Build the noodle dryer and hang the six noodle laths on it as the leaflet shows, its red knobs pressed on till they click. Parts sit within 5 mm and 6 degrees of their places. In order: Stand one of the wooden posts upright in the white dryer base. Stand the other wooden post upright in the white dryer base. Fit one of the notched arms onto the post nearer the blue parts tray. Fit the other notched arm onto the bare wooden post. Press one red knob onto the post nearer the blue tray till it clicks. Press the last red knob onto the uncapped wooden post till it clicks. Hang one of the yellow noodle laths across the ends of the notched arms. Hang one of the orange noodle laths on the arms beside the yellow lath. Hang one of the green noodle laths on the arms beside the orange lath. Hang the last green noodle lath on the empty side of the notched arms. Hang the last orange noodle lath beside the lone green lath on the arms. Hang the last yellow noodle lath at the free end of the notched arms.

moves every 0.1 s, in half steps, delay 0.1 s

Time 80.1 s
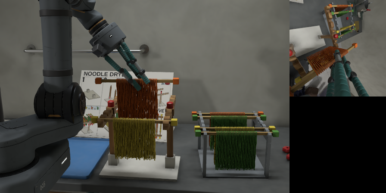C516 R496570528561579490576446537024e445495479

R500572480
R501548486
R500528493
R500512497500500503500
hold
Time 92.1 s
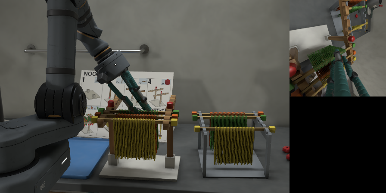C516 R497589532557582490579450536030e447498491

R500450500
R500464500
R502478501
R502490501
hold
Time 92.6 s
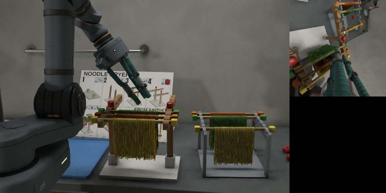C516 R497579532557582490579450536030e446497486

hold
B504500500
B516500500
B532500500
B545500500
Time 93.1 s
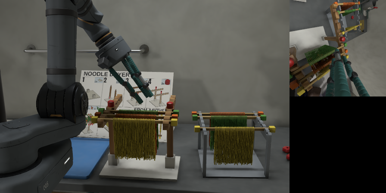C516 R500579532557581490578449536030e449497486

B550499500
B549499500
B540501500
B526500500
B509499500
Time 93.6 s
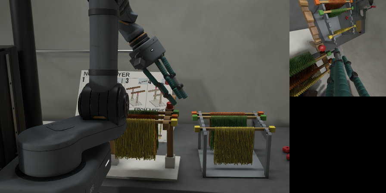C516 R526580527556582490579450536030e474497481

hold
hold
hold
hold
hold
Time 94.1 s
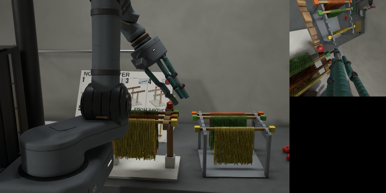C516 R526580527557582490579450536030e476497481

hold
hold
hold
hold
R509502504500500500503
